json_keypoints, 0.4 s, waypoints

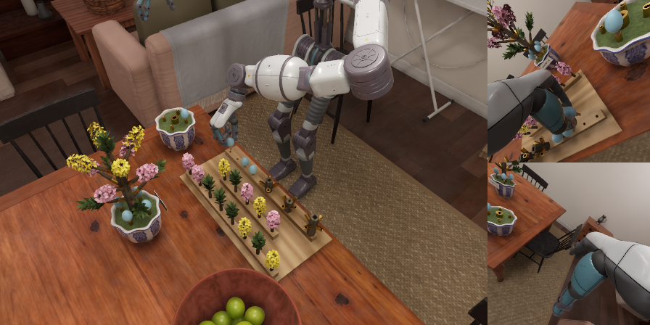R 468 -503 1116, 0 0 -100, 100 0 0, 119, tips 21 -14 152, 30 130 154, 6 130 155. L 609 141 893, -7 25 -97, -100 4 9, 14, tips 21 -32 153, 24 -78 155, 9 -54 84. Base. Camera 1184 900 1866, -42 -50 -76, -75 66 -1
{"right": {"points": [467.8, -502.8, 1235.6, 398.2, -503.1, 1115.7, 537.2, -503.0, 1115.5], "thumb": [21.3, -13.6, 151.9], "index": [30.0, 129.6, 153.6], "middle": [5.7, 130.3, 154.5]}, "left": {"points": [617.8, 110.5, 1009.3, 592.2, 141.3, 894.9, 625.6, 139.9, 892.0], "thumb": [21.4, -32.5, 152.9], "index": [23.7, -78.5, 154.9], "middle": [8.9, -54.4, 83.6]}, "base": [0.0, 0.0, 0.000]}

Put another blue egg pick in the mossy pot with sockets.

{"right": {"points": [468.7, -503.9, 1234.3, 398.9, -504.0, 1114.5, 537.9, -503.9, 1114.2]}, "left": {"points": [691.7, -4.1, 1073.1, 669.1, 23.8, 958.2, 688.9, 25.8, 956.5], "thumb": [22.4, -37.8, 152.2], "index": [24.3, -73.5, 153.7], "middle": [8.8, -54.0, 83.9]}, "base": [0.0, 0.1, 0.000]}
